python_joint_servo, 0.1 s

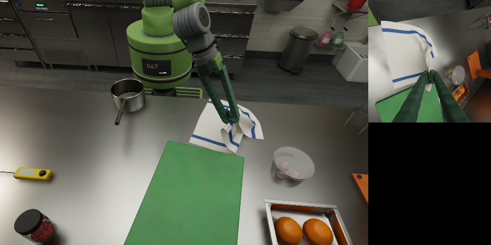R joints -20 33 110 51 30 -7, 603 327 131, 13 46 -88, 24 85 47, 2. Torso joints 98. Camera 1120 204 611, -70 -4 -71, -8 100 2
arm.servo_j([-0.354, 0.568, 1.919, 0.883, 0.515, -0.125])
arm.gripper.move(0.002)
torso.move(0.098)

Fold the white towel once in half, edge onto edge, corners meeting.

arm.servo_j([-0.354, 0.566, 1.919, 0.881, 0.516, -0.122])
arm.gripper.move(0.000)
